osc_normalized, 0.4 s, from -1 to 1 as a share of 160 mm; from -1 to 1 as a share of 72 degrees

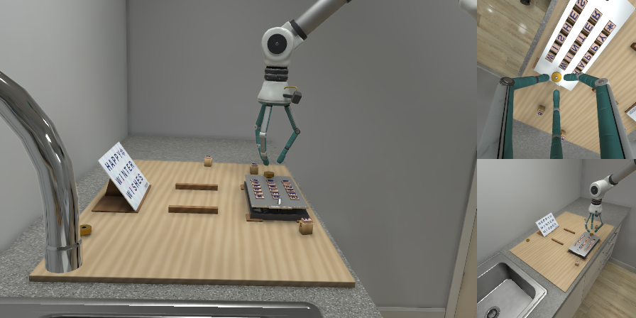R 200 -684 97, 0 0 -100, 92 -39 0, 35, tips 0 -24 199, 21 12 200, -21 12 199. Base. Camera 771 201 360, -46 -85 -25, -89 46 5

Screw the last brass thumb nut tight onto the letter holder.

[-0.005, 0.012, 0.011, 0.000, 0.000, 0.000, 0.59, 0.000, 0.000, 0.000, 0.000, 0.000, 0.000, 0.000, 0.000, 0.000, 0.003, -0.039, 0.044]
